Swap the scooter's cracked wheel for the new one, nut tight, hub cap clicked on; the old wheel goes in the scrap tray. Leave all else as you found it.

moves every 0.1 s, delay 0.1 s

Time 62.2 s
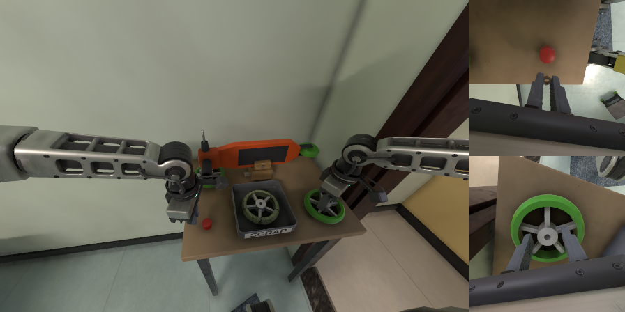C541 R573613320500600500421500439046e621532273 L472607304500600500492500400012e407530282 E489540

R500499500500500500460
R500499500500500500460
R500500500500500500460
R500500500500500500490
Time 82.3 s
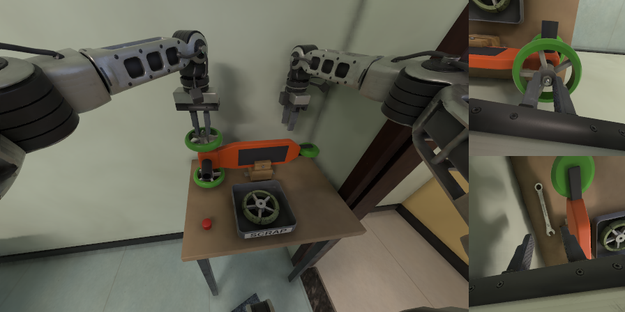C541 R549575378500600500513500401045e575523311 L476567352500600500400500491021e438519291 E489540

L500500500500441500500
L500499500500441500500
L500500500500441500500
L500500500500441500500
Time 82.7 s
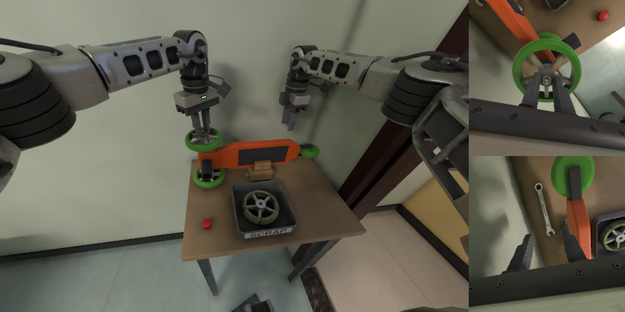C541 R549575378500600500513500401045e575523311 L476567352500600500443500418021e438518291 E489540

L500500500500441500500
L500500500500441500500
L500500500500445500500
L500500500500465500500
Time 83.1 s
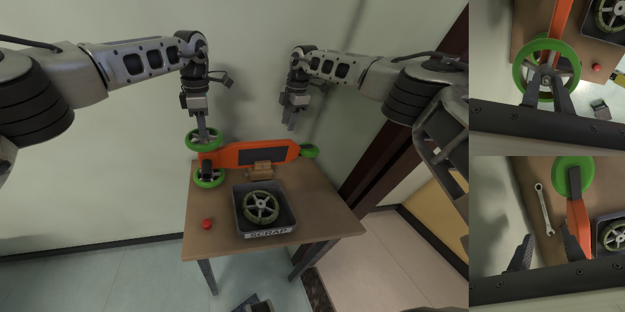C541 R549575378500600500513500401045e575523311 L476567352500600500526501403021e438517290 E489540

L500500500500487499479
hold
L500500499499500500500
hold
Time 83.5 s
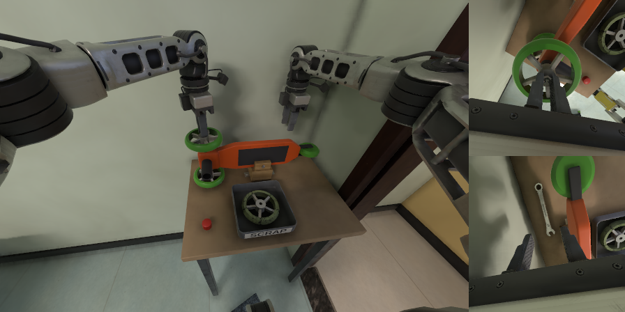C541 R549575378500600500513500401045e575523311 L476567352500600501545500411012e438517290 E489540

L500500499500504500500
L500500499500524500500
L500500499500546500500
L500500499500558500500
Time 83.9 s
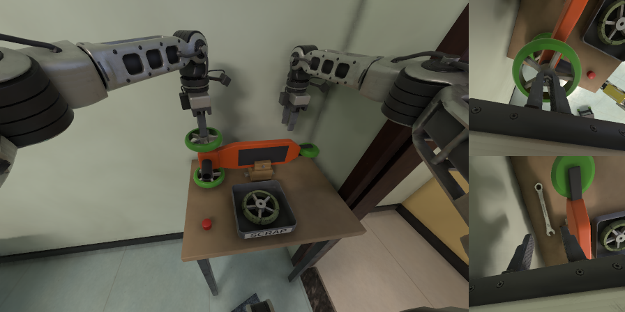C541 R549575378500600500513500401045e575523311 L476567352500600500524500403012e438517290 E489540

L500500500500560500500
L500500500500559500500
L500500500500559501500
L500500500500559501500
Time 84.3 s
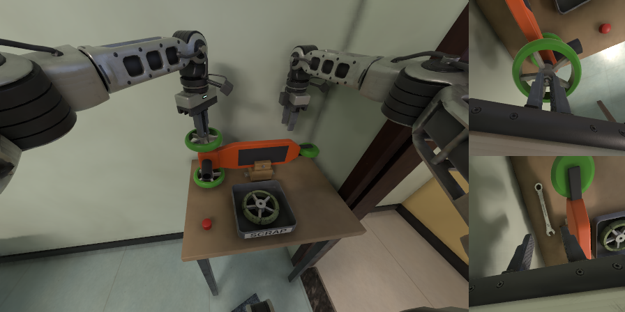C541 R549575378500600500513500401045e575523311 L476567352500600500441500419012e438518291 E489540

L500500500500559500500
L500500500500559500500
L500500500500559500500
L501500500500559500500
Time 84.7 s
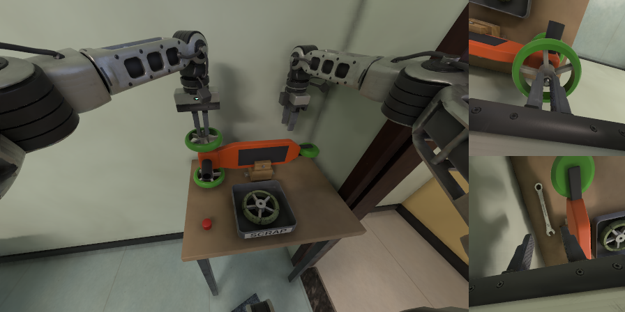C541 R549575378500600500513500401045e575523311 L476567352500600500400500494012e438519291 E489540

L501500500500559500500
L501500500500559500500
L501500500500559500500
L501500500500559500500
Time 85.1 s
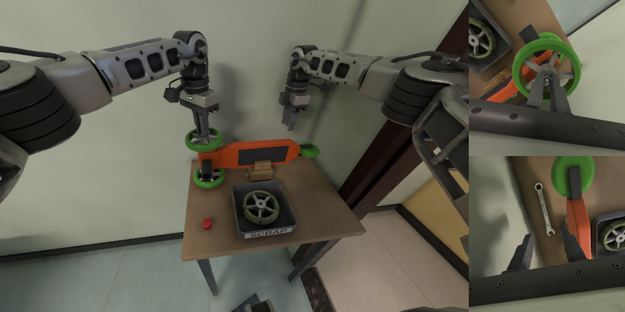C541 R549575378500600500513500401045e575523311 L476567352500600500431500572012e438520291 E489540

L501500500500560500500
L501500500500560500500
L501500500500559500500
L501500500500559500500
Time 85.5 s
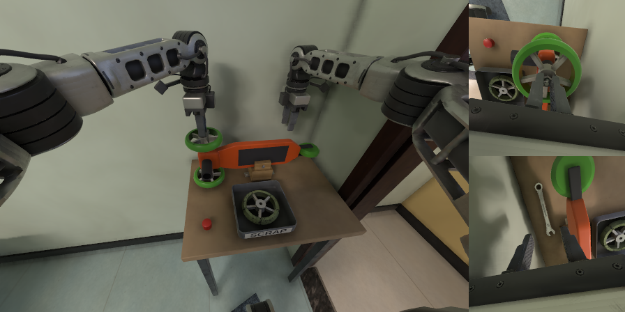C541 R549575378500600500513500401045e575523311 L476567352500600500511500599012e438521291 E489540

L501500500500559500500
L501500499500559500500
L501500499500559500500
L501500499500559500500
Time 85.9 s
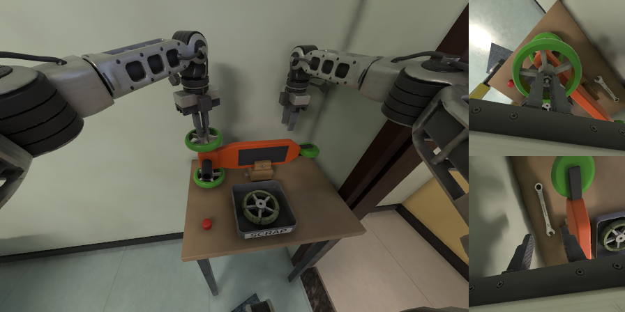C541 R549575378500600500513500401045e575523311 L476567352500600500583500556012e438521291 E489540

L501500499500555500500
L501500499500535500500
L501500499500514500500
hold
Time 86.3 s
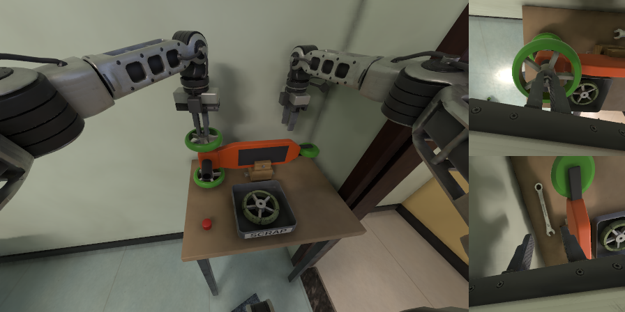C541 R549575378500600500513500401045e575523311 L476567352500600500600500495012e438522291 E489540

hold
L501500499500499500510
L501500499500495500509
L500500500500475500500
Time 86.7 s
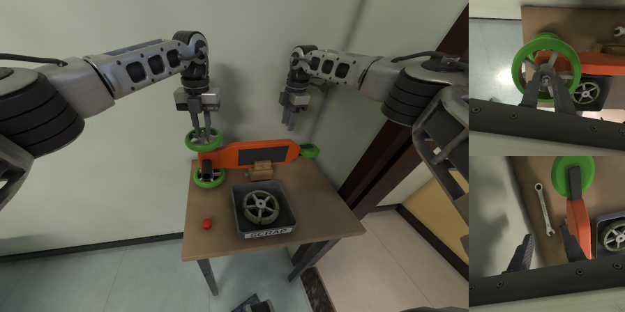C541 R549575378500600500513500401045e575523311 L476567352500600500600500495022e438522291 E489540

L499500500500454500500
L499500500500443500500
L500500500500441499500
L500500500500441499500
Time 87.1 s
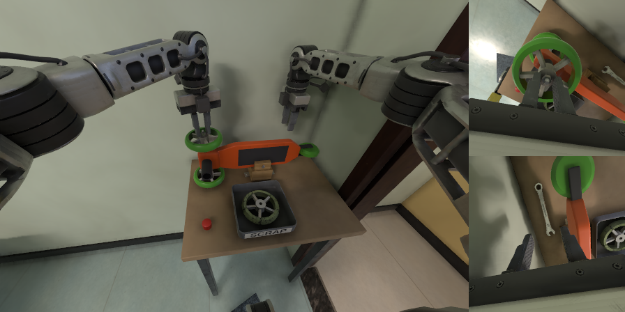C541 R549575378500600500513500401045e575523311 L476567352500600500582500558021e438522291 E489540

L500500500500441500500
L500500500500441500500
L500500500500441500500
L499500500500441500500
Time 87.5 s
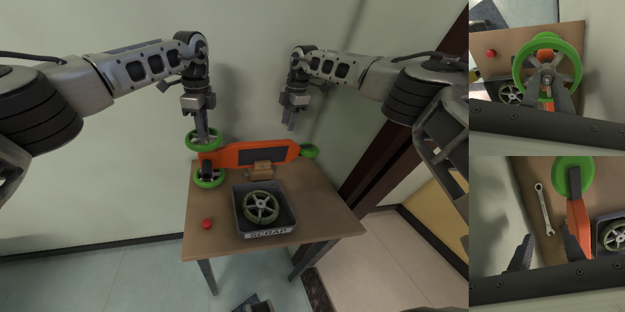C541 R549575378500600500513500401045e575523311 L476567352500600500508500600021e438521291 E489540

L500500500500441500500
L500500500500441500500
L500500500500441500500
L500500500500441500500
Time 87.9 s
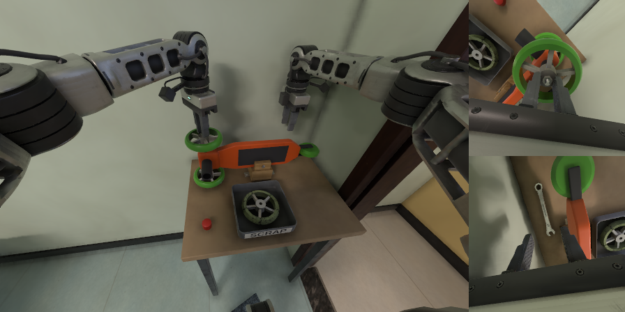C541 R549575378500600500513500401045e575523311 L476567352500600500429500570021e438521291 E489540

R500502500500500500480 L500500500500441500500e501494499
R500512501 L500500500500441500500
R499525503 L500500500500441500500
R499541505 L500500501500441500500
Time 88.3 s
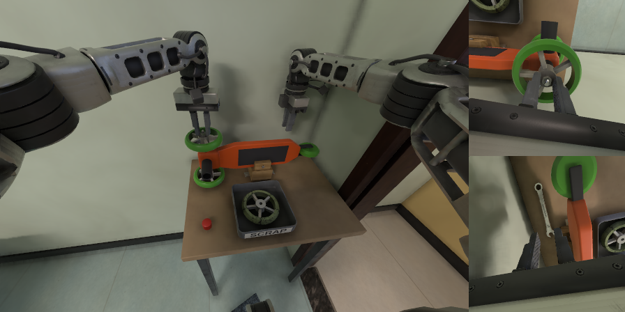C541 R549578378500600500513500401025e575524311 L476567352500600500400500491021e438519291 E489540

R498553505 L500500500500441500500
R499557503 L501500500500441500500
R499554501 L500500500500441500500
R500547500 L500500500500441500500
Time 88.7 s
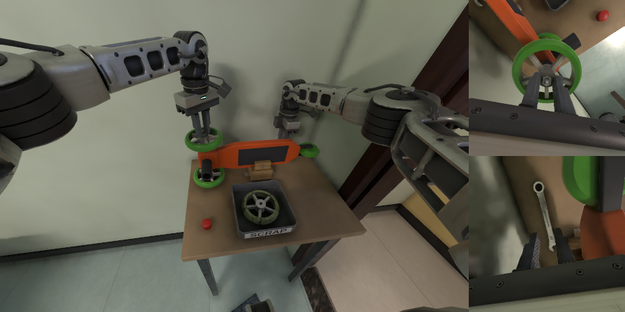C541 R549600380500600500513500401025e572534313 L476567352500600500443500418021e438518291 E489540

R500540500 L500500500500441500500
R500531500 L500500500500441500500
R500523500 L500500500500445500500
R500512500 L500500500500465500500
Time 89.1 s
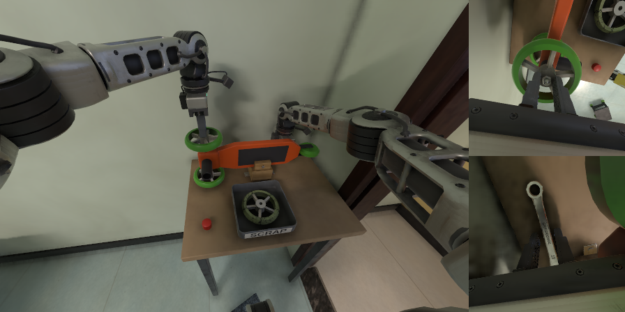C541 R549616380500600500513500401025e569543313 L476567352500600500526500403021e438517290 E489540

R500504500500500500476 L500500500500487500479
R500500500
hold
hold
R500498500 L500500499500504500500
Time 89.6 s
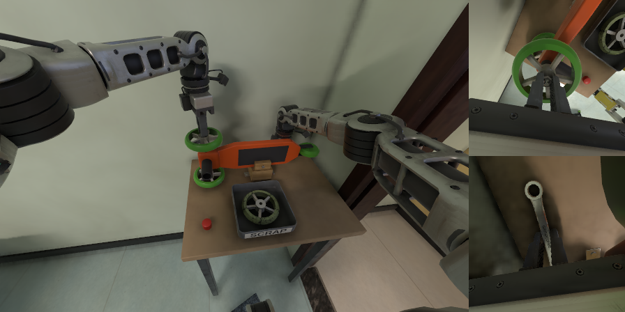C541 R549618380500600500513500401012e568545313 L476567352500600500545500411012e438517290 E489540

R500489500 L500500499500524500500
R500476500e507482501 L500500499500546500500
R500459500 L500500499500557500500
R500446500 L500500500500559500500
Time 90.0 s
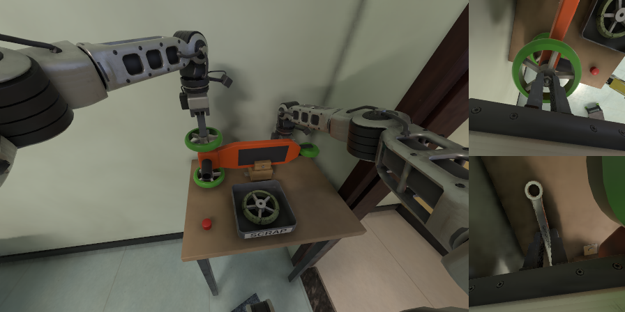C541 R549614380500600500513500401012e569542313 L476567352500600501512501401012e438517290 E489540

R500439500 L500500500500559500500
R500438500 L500500500500559500500
R500440497 L500500500500559500500
R501444494 L500500500500559500500
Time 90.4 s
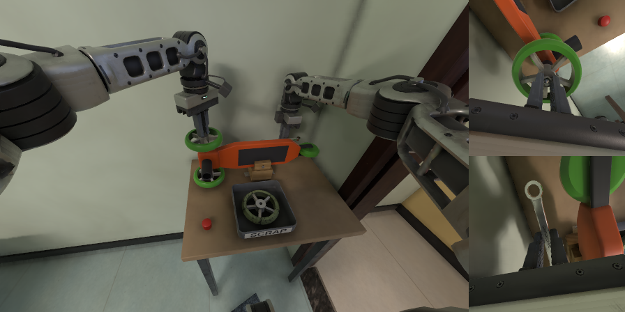C541 R549589380500600500513500401012e573529312 L476567352500600500432500427012e438519291 E489540

R501457492 L500500500500559500500
R501471492 L500500500500559500500
R501486495 L501500500500559500500
L501500500501559500500
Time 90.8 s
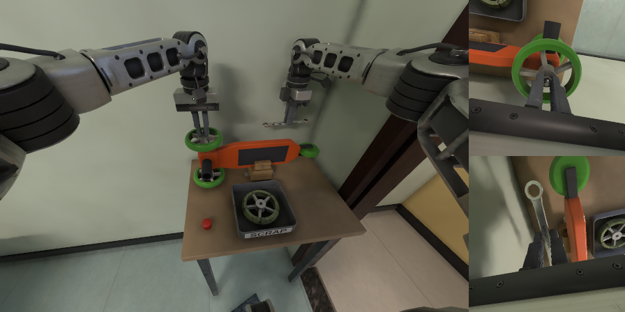C541 R549570377500600500513500401012e576520310 L476567352500600500400500505012e438520291 E489540

L501500500501559500500
L501500500500559500500
L501500500500559500500
L501500500500559500500
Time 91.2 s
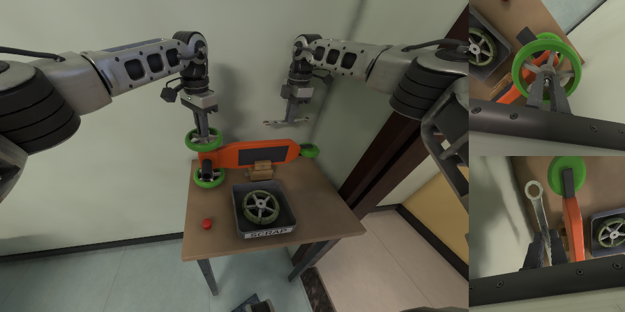C541 R549569377500600500513500401012e576519310 L476567352500600500439500579012e438520291 E489540

L501500500500559500500
L501500500500560500500
L501500500500560500500
L501500499500559500500
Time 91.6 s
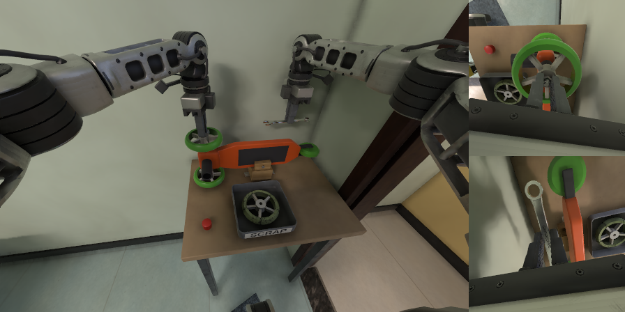C541 R549569377500600500513500401012e576519310 L476567352500600500522500598012e438521291 E489540

L501500499500559500500
L501500499500559500500
L501500499500559500500
L501500499500555500500
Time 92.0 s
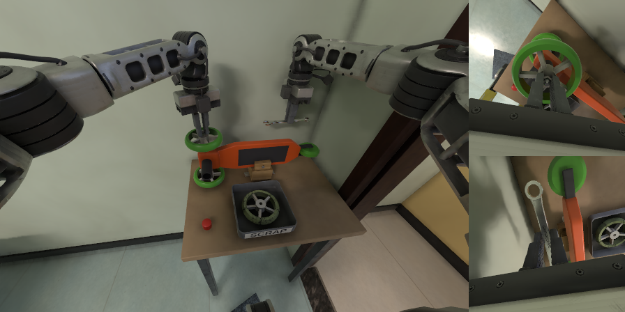C541 R549569377500600500513500401012e576519310 L476567352500600500589500546012e438522291 E489540

L501500499500535500500
L501500499500513500500
hold
hold
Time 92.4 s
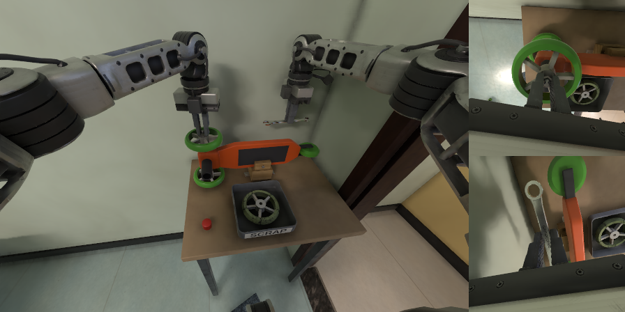C541 R549569377500600500513500401012e576519310 L476567352500600500600500495012e438522291 E489540

L501500499500500500510
L501500499500500500509
hold
hold
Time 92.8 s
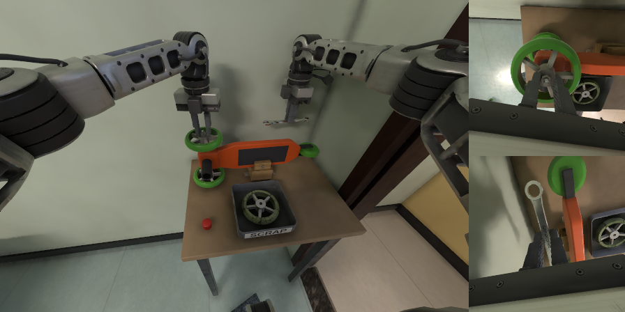C541 R549569377500600500513500401012e576519310 L476567352500600501600500494021e438522291 E489540

L499500500500496500500
L499500500500476500500
L499499500500454500500
L500499500500443500500
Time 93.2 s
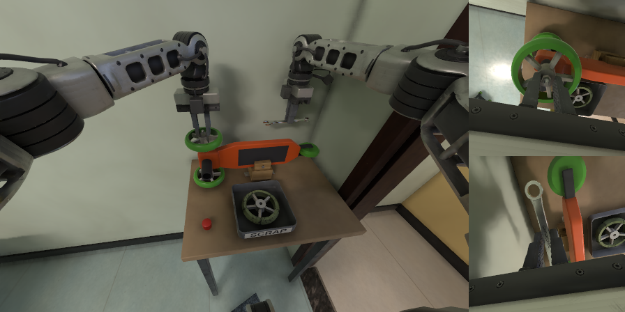C541 R549569377500600500513500401012e576519310 L476567352500600501598500518021e437522291 E489540

L500500500500441500500
L500500500500441499500
L500500500500441499500
L500500500500441500500
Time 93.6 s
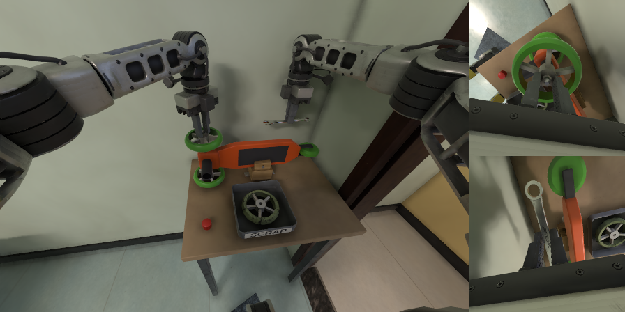C541 R549569377500600500513500401012e576519310 L476567352500600500550500587021e438521291 E489540

L500500500500441500500
L500500500500441500500
L500500500500440500500
L500500500500441500500
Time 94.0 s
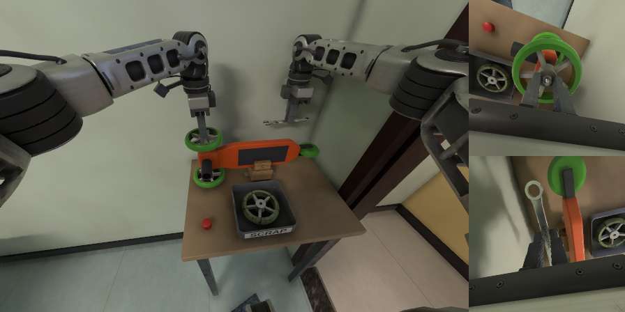C541 R549569377500600500513500401012e576519310 L476567352500600500465500594021e438521291 E489540

L500500500500441500500
L500500500500441500500
L500500500500441500500
L500499500500441500500e500493498
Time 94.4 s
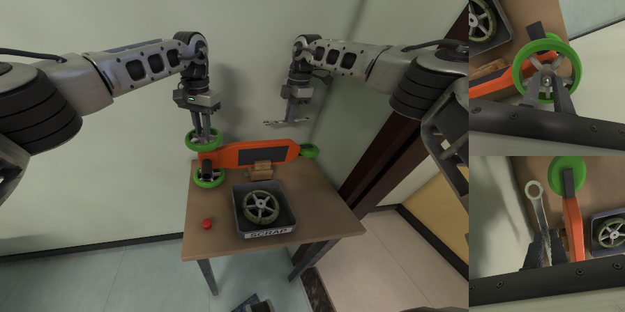C541 R549569377500600500513500401012e576519310 L476567352500600500406500534021e438521291 E489540

L500500500500441500500
L500500500500441500500
L500500500500441500500
L500500500500441500500
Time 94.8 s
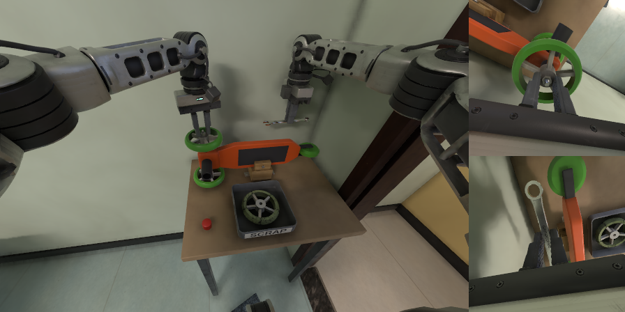C541 R549569377500600500513500401012e576519310 L476567352500600500414500450021e438519291 E489540

L500500500500441500500
L500500500500441500500
L500500500500441500500
L500500499500441500500
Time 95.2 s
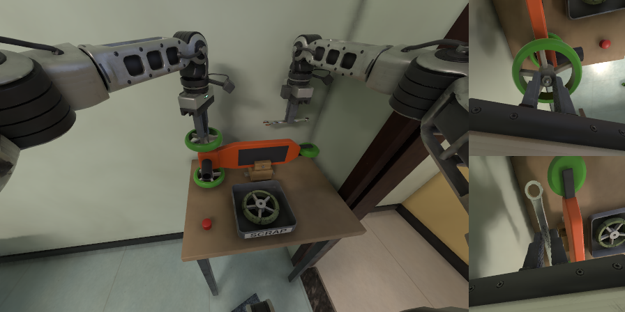C541 R549569377500600500513500401012e576519310 L476567352500600500483500401021e438518291 E489540

L500500499500445500500
L500500500500465500500
L500500501500487500479
hold
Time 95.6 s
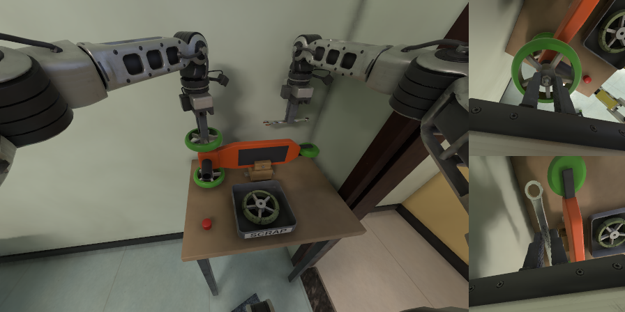C541 R549569377500600500513500401012e576519310 L476567352500600500545500411018e438517290 E489540

hold
hold
L500500499500504500500
L500500499500524500500
L500500499500547500500
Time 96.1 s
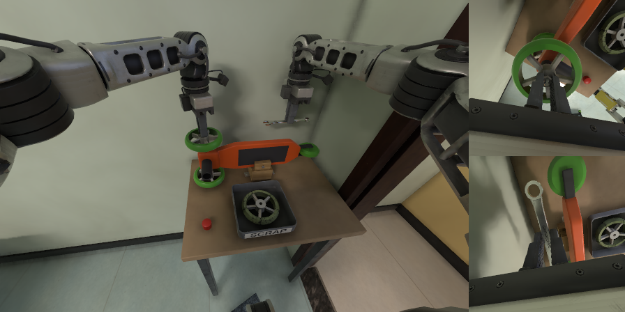C541 R549569377500600500513500401012e576519310 L476567352500600500543500410012e438517290 E489540

L500500500500558500500
L500500500500559500500
L500500500500559500500
L500500500500560500500
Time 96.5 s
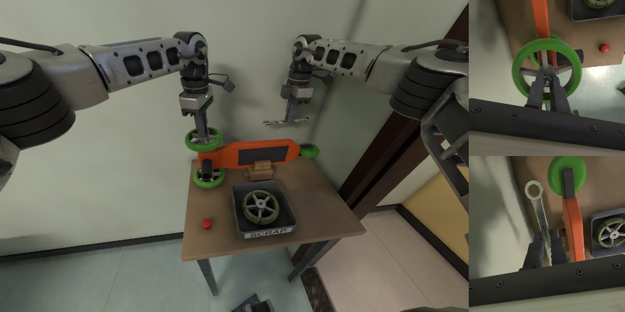C541 R549569377500600500513500401012e576519310 L476567352500600500469500405012e438518291 E489540

L500500500500560500500
L500500500500560500500
L500500500500560500500
L501500500500560500500
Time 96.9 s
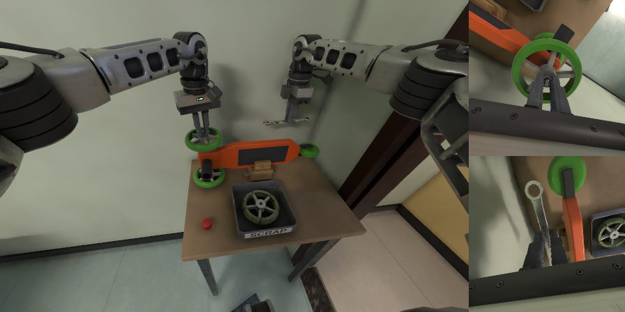C541 R549569377500600500513500401012e576519310 L476567352500600500407500464012e438519291 E489540

L501500500500560500500
L501500500500560500500
L501500500500560500500
R499499499 L501500500500560500500
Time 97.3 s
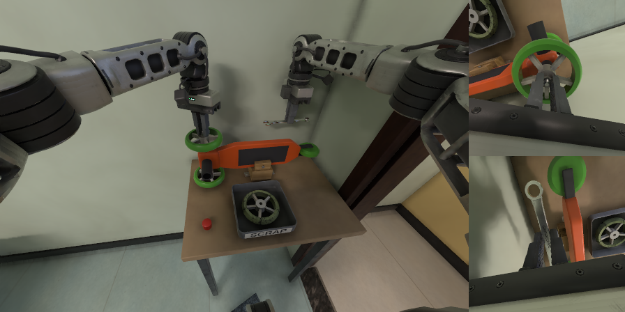C541 R549569377500600500513500401012e576519310 L476567352500600500413500549012e438520291 E489540

R495496493500504500500 L501500500501560500500
R489492486500509500500 L501500500500560500500
R480487476500514500500 L501500500500559500500
R474484469500518500500 L501500500500559500500
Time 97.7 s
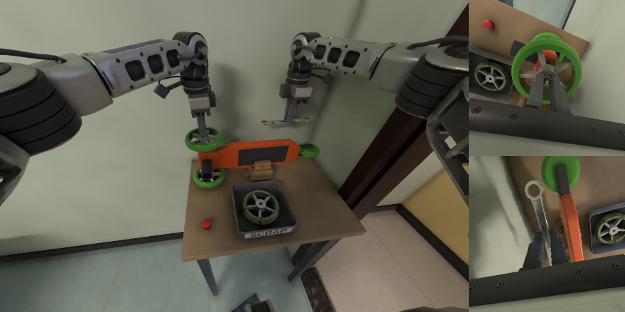C541 R547567374500600500507500400012e578518309 L476567352500600500483500599012e438521291 E489540

R473486464500516500500 L501500500500560499500
R477491463500512500500 L501500500500560500500
R485496469499507501500 L501500499500560500500
R491499478499503501500 L501500499500556500500
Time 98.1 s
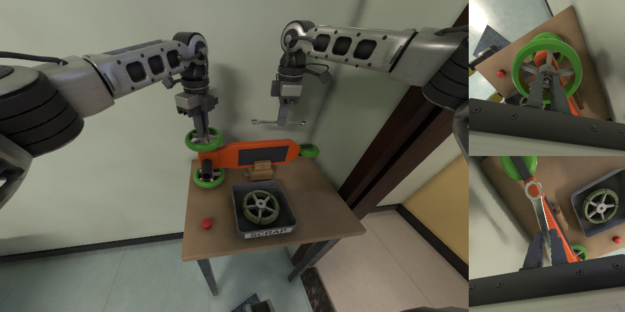C541 R536562359501600501485501401012e584514305 L476567352500600500565500576012e438521291 E489540

R496500489e504496497 L501500499500536500500
L500500500500515500500
hold
hold
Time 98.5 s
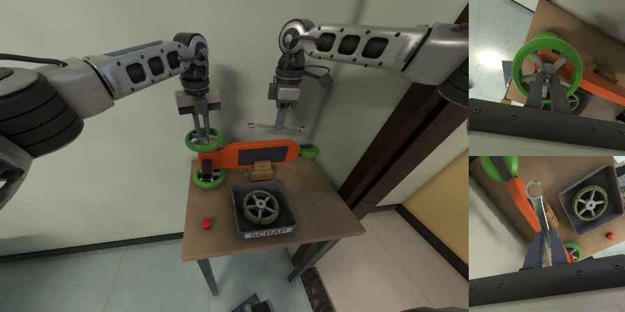C541 R534562353500600500483500402012e586512304 L476568352500600500594500533013e437522291 E489540

hold
hold
L500500501500500500529
hold
hold
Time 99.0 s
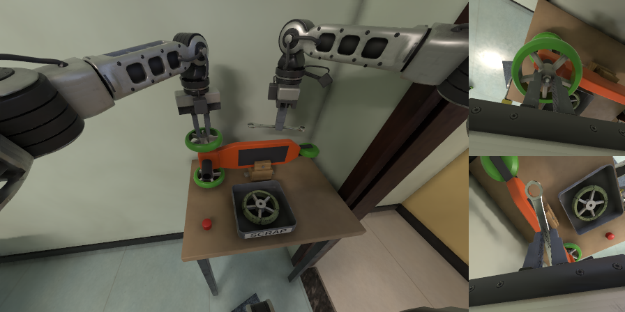C541 R534562353500600500483500402012e586512304 L476568352500600500594500533034e438522291 E489540

hold
L500493499
L500481500500497500500
L500473500500495500500
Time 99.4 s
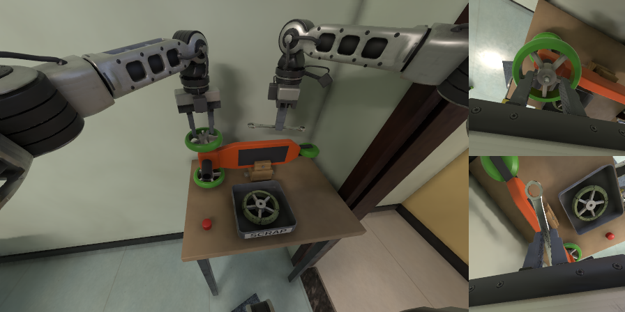C541 R534562353500600500483500402012e586513304 L476566352500600500594500533042e438521291 E489540

L500472500500495500500
L500479500500497500500
L500490500
L500498500
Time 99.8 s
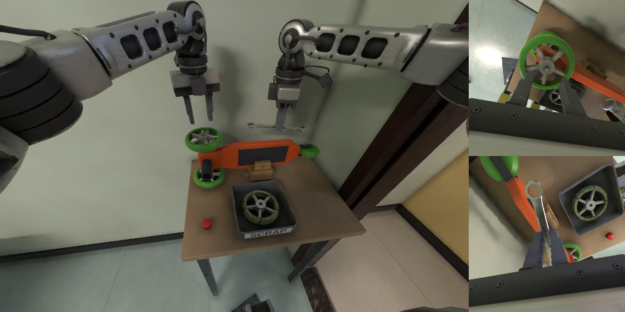C541 R534562353500600500483500402012e586513304 L476555352500600500592500538042e441516290 E489540

hold
hold
L501502488
R498500500 L502504474
R490501499 L502506461
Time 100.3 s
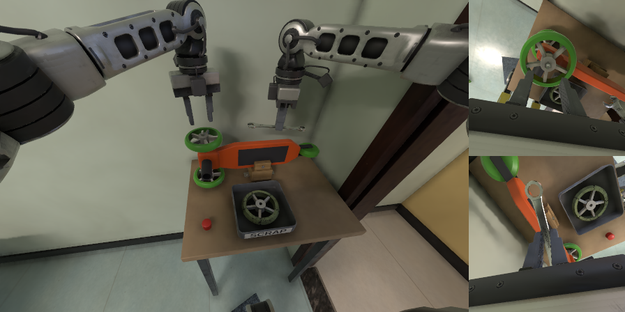C541 R534562353500600500483500402012e586512304 L476556348500600500592500538042e439516290 E489540

R481501498500499500500 L503508452
R467503497 L504514447
R453504496501498500500 L505521445
R449505496 L504531449
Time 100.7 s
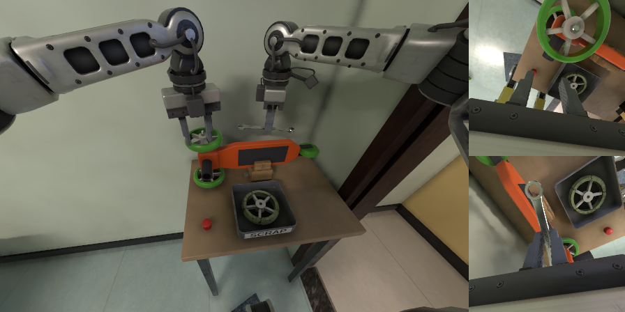C541 R523563352500600500484500401012e581512307 L478561328500600501592500538042e422517287 E489540

R455506496500499500500 L503539454e480514494
R464507497 L503547460
R472506498 L503552466
R481505499 L502556477
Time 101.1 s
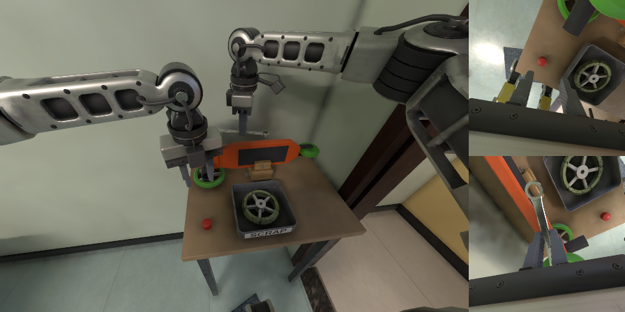C541 R505566351500600500485500401012e566513311 L479578309500600501592500538042e412523284 E489540

R488504499 L501557488
R492502499 L501549495
R494500500 L501535498
R496500499 L500519500
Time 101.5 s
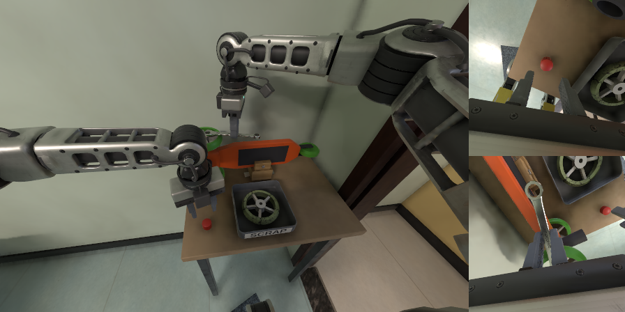C541 R500567350500600500485500401012e561514312 L480600304500600500592500538042e411535284 E489540

R496500498 L500508500
R497500497
R499499496
R499499496500502500500 L500499500
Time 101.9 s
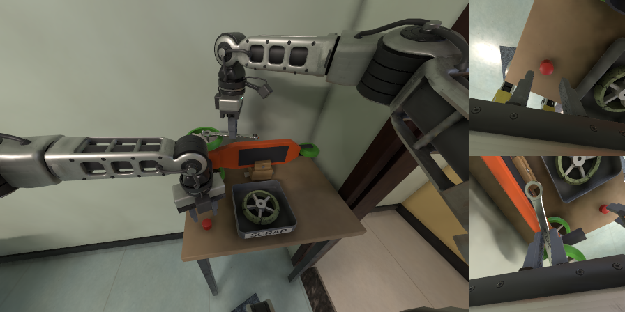C541 R499567350500600500485500401012e560514312 L480604304500600500592500538042e412538284 E489540

R496499497500503500500e497496499
R494500498500502500500e495496499
R494500499
R497500500500501500500
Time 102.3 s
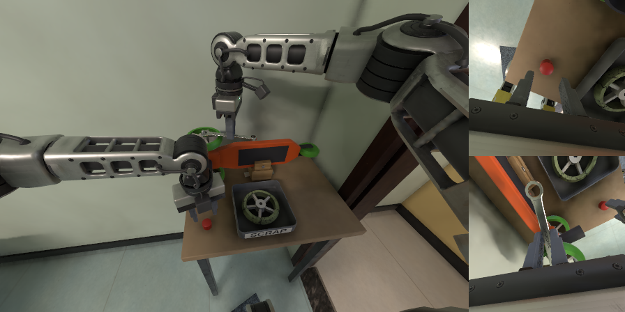C541 R497567349500600500481500402012e559512311 L480603304500600500592500538042e411538284 E489540

hold
hold
R499500498500504500500 L500508500
R499500496500508500500 L500517500500499500500
